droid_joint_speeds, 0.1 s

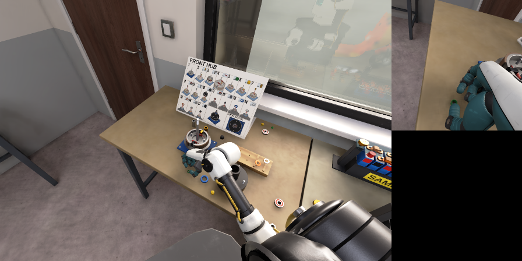R joints -5 11 119 32 -73 3, 412 -183 12, -1 35 -94, 98 17 5, 9, tips 17 29 106, 18 65 108, 6 43 74, -10 40 66, -22 39 59. Torso joints 400. Base. Head -27 46. Camera 67 -40 653, 61 -31 -73, -45 -89 0

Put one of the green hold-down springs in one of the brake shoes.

[-0.03, -0.02, -0.10, 0.00, 0.10, -0.07, 0.90, 0.000, 0.000, 0.000, 0.000, 0.000, 0.000, 0.000, 0.000, 0.000, 0.000, 0.000, 0.000, 0.000, 0.000, 0.000, 0.000, 0.000, 0.000, 0.00, 0.00, 0.00]
